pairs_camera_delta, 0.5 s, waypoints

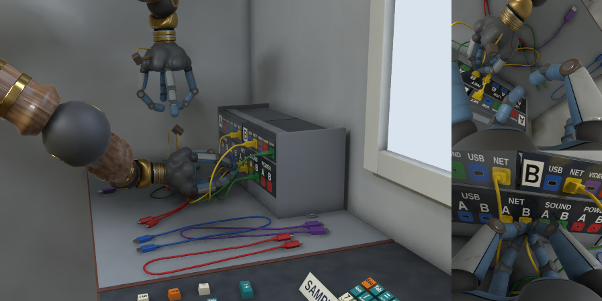R 15 52 1262, 96 -3 27, 19 77 -61, 0, tips 0 -12 177, 9 0 178, 0 8 178, -13 -1 179. L -153 -107 1280, 3 97 23, -98 8 -20, 21, tips 0 20 163, 146 0 158, 0 -20 163, -146 0 157. Base. Camera 1209, -3 -97 -23

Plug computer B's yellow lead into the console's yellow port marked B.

R: position x=+5 y=+0 z=-1 rotation rx=+0.2 ry=+0.2 rz=-0.2 grip=-1 thumb thumb_x=+0 thumb_y=+15 thumb_z=-10 index index_x=-28 index_y=+0 index_z=-20 middle middle_x=+0 middle_y=-28 middle_z=-20 ring ring_x=+28 ring_y=+1 ring_z=-20 | L: position x=-19 y=+8 z=+29 rotation rx=-0.3 ry=+4.5 rz=+1.5 grip=+1 thumb thumb_x=+0 thumb_y=+0 thumb_z=+0 index index_x=+0 index_y=+0 index_z=+0 middle middle_x=+0 middle_y=+0 middle_z=+0 ring ring_x=+0 ring_y=+0 ring_z=+0 | base forward=+1 left=+0 turn_left=+0.0
